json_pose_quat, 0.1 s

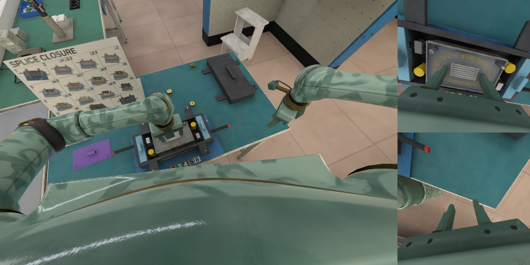R 332 -334 143, 1 1 -100, 77 -64 0, 42. L 333 87 83, 0 -1 -100, 26 -97 1, 74. Base. Camera 104 -6 615, 40 -4 -92, -10 -99 0
{"right": {"position": [0.332, -0.334, 0.143], "rotation": [0.002, -0.906, -0.424, -0.008], "gripper": 0.042}, "left": {"position": [0.333, 0.087, 0.083], "rotation": [0.004, 0.991, 0.132, -0.001], "gripper": 0.074}, "base": [0.000, 0.000, 0.000]}

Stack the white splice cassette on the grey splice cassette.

{"left": {"position": [0.336, 0.095, 0.109], "rotation": [0.004, 0.989, 0.149, -0.002]}}
